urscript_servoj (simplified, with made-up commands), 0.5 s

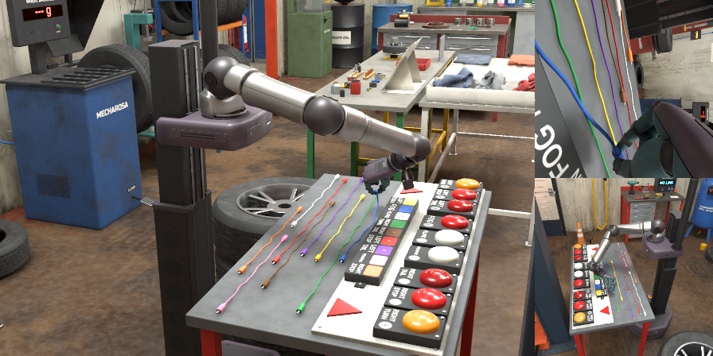R joints 18 100 69 69 136 -83 11, 451 233 57, -13 60 -79, -97 -26 -4, 1, tips 11 34 125, 16 56 126, 7 45 63, -10 43 56, -22 41 51. Torso joints 878. Base. Camera 877 -1640 764, -37 87 -33, 92 38 -2
servoj([0.3181, 1.7457, 1.2059, 1.2019, 2.3728, -1.4572, 0.1956])
rq_move(252)
set_thumb([0.011, 0.034, 0.125])
set_index([0.016, 0.056, 0.126])
set_middle([0.007, 0.045, 0.063])
set_ring([-0.010, 0.043, 0.056])
set_little([-0.022, 0.041, 0.051])
set_torso([0.878])
set_base([0.000, 0.000, 0.0000])

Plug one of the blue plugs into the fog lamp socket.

servoj([0.2927, 1.5674, 1.1514, 1.3265, 2.1546, -1.4380, 0.1035])
rq_move(255)
set_thumb([0.015, 0.049, 0.121])
set_index([0.018, 0.042, 0.121])
set_little([-0.021, 0.041, 0.051])
